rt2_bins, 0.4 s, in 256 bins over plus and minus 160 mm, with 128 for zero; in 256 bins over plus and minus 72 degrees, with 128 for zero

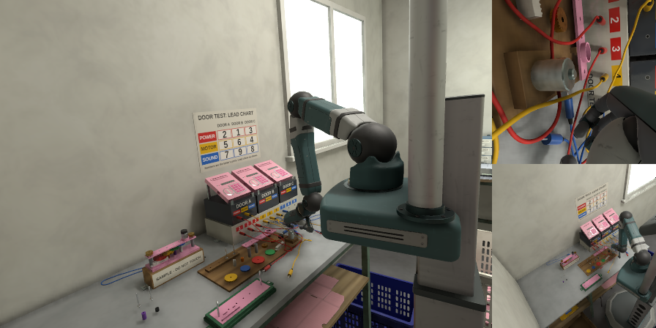R 415 -267 21, 5 -61 -79, 100 8 1, 14, tips 17 27 106, 17 67 107, 7 43 74. Camera -76 733 527, 58 -79 -18, -81 -57 -10

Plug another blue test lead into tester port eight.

0 129 128 113 128 128 128 219 128 128 128 128 128 128 128 128 128
